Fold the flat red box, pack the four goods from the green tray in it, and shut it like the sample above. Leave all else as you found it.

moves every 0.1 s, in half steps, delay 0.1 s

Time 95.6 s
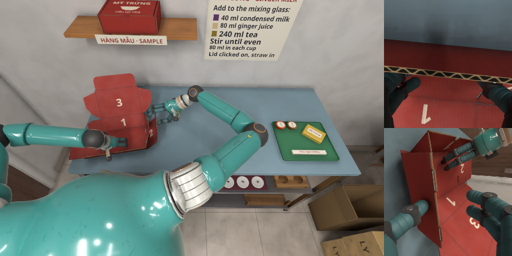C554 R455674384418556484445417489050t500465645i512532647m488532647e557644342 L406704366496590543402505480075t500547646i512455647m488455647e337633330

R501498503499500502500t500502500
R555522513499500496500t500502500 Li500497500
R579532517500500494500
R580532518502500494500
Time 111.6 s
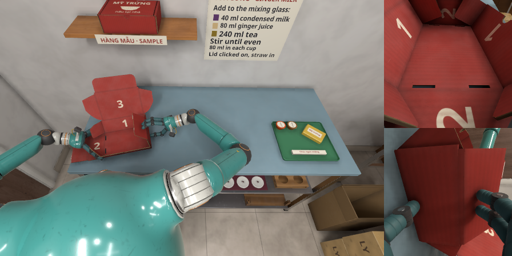C554 R447694382406526480474404494075t500453645i512545647m488545646e548670335 L392704371589541518520499402126t500596633i512404633m488415640e315660293

Rt500504501
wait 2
Lt500497503i500505505m500503503
Lt500494505i500508506
Lm500502502
Lm500499500
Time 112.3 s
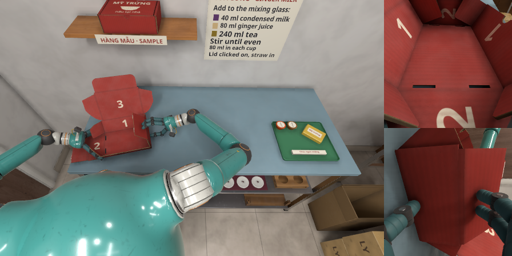C554 R447695382406527480474404494074t500454645i512545647m488545646e549670335 L391704371589541518520499402126t500596633i512404634m488418643e315660293

Li500505503m500499500
hold
Rt500504500
hold
Ri500497500
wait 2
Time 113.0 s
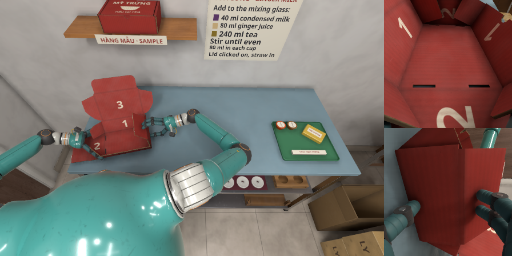C554 R447695382406527480474404494074t500454645i512545647m488545646e549670335 L391704371589541518520499402126t500595634i512407636m488417643e315660293

Rt500505501i500496501 Lt500491506i500510506
Lt500490507
hold
Li500507505
Rt500505500i500497500
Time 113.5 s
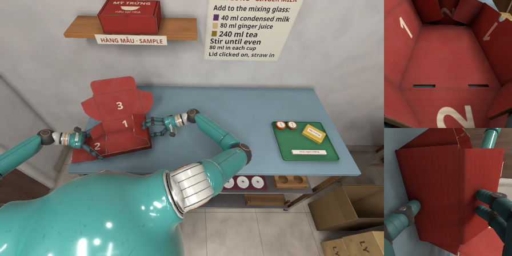C554 R448695382406527480474404494074t500454646i512544647m488545646e549669335 L391704371590541517519499402126t500592636i512410638m488417643e315660293

Li501505504
Li501506504
Ri500497499
hold
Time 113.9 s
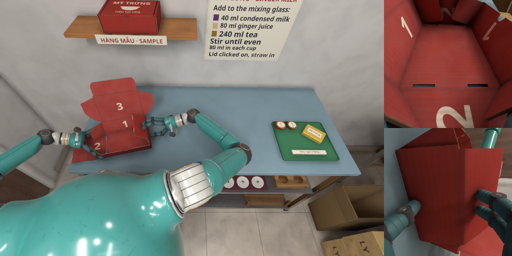C554 R448695382406527480474404494074t500454646i512544647m488545646e549669335 L391704371590541517519499402126t500591637i512410639m488417643e315660293

Ri500498499
Rt500505499
hold
Lt500491505i500506503
